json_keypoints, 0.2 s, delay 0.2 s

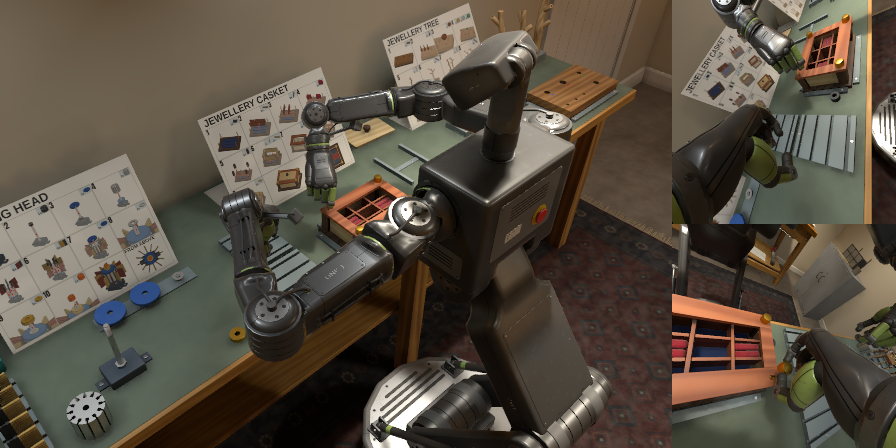R 423 95 109, -1 2 -100, -84 54 2, 8, tips 18 31 106, 18 62 108, 7 45 63, -11 43 56, -22 42 51. L 354 324 159, 0 -1 -100, -64 77 -1, 16, tips 17 -25 107, 18 -69 107, 6 -43 74, -10 -41 66, -21 -39 60. Base. Camera -510 877 1125, 56 -49 -67, -66 -75 -1
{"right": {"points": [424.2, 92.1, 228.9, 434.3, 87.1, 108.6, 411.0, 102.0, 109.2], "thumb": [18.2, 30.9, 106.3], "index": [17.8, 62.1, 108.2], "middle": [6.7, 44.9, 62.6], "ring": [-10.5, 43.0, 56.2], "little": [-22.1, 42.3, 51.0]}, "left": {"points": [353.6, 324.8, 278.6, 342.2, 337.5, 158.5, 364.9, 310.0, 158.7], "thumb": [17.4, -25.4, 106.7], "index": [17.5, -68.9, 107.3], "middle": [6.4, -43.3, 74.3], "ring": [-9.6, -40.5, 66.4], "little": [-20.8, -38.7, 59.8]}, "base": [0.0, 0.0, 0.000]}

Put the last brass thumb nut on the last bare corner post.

{"right": {"points": [423.8, 93.1, 222.8, 431.2, 89.9, 102.6, 414.0, 100.2, 102.9], "thumb": [18.4, 35.9, 103.4], "index": [18.8, 55.1, 105.1], "middle": [6.7, 45.0, 62.6], "ring": [-10.7, 43.3, 56.1], "little": [-21.7, 42.3, 51.0]}, "left": {"points": [353.5, 324.4, 278.7, 342.0, 337.3, 158.6, 364.8, 309.6, 158.8], "thumb": [18.2, -24.8, 106.6], "index": [17.5, -68.8, 107.3], "middle": [6.4, -43.6, 73.9], "ring": [-9.7, -40.6, 66.5], "little": [-20.6, -38.6, 59.8]}, "base": [-0.1, -0.1, 0.000]}
